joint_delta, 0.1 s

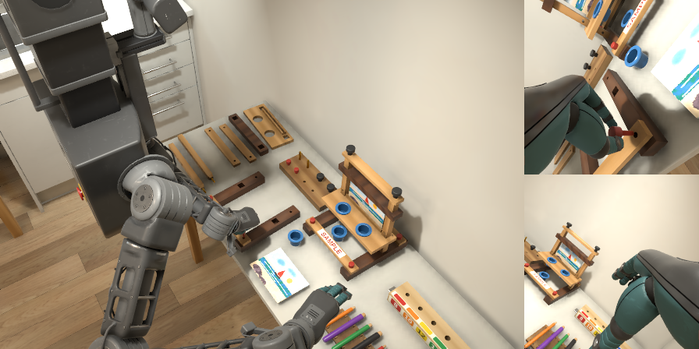R joints -50 26 81 120 111 -76 -50, 236 -562 372, 39 14 -91, 86 30 41, 96, tips 15 -12 123, 21 106 124, 4 106 125, -13 107 122. L joints 19 -5 -82 91 -25 -112 64, 299 -88 87, 0 42 -91, -100 0 0, 6, tips 15 -32 124, 16 -59 125, 7 -45 63, -10 -43 55. Torso joints 558. Base. Camera -114 -946 1366, 34 59 -73, 85 -53 -3

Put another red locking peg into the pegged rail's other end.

Rt500500500r500500500 L502500501501507499498494t501489497i502512496m500500500r500500500 B500500500
